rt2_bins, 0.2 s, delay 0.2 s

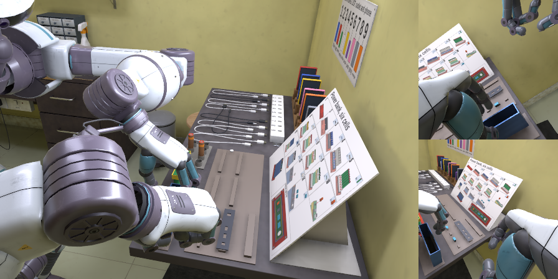R 753 -354 170, -17 26 -95, 85 53 -1, 11, tips 24 36 133, 26 80 136, 9 54 93. L 679 -168 106, 4 0 -100, -100 1 -4, 38, tips 21 -29 153, 30 -87 155, 6 -87 154. Base. Camera 855 -712 578, -14 86 -50, 98 18 4

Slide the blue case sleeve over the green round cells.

0 128 128 128 128 128 128 232 128 128 128 128 128 128 128 128 128 128 128 122 128 128 128 174 128 128 128 128 128 128 128 128 128 128 128 128
